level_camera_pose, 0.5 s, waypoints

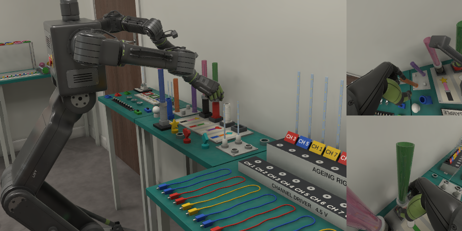R 159 487 1733, 29 84 46, 84 0 -54, 22, tips 14 21 124, 15 73 125, 6 43 69, -9 40 62, -21 40 56. L -22 367 1840, 0 100 0, -61 0 -79, 20, tips 15 -22 124, 15 -72 125, 7 -44 74, -10 -40 66, -21 -39 60. Base. Camera 1352, -2 31 95, 100 6 0
R540622683529584546584500446022t500500500i500500500m500500500r500500500l500500500 L495592710500600500439500421020t500500500i500500500m500500500r500500500l500500500 B500500500

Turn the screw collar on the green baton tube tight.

R540622683499584554600500501024t501499500i500501500m500500504r500500503l500500503 Li500501500
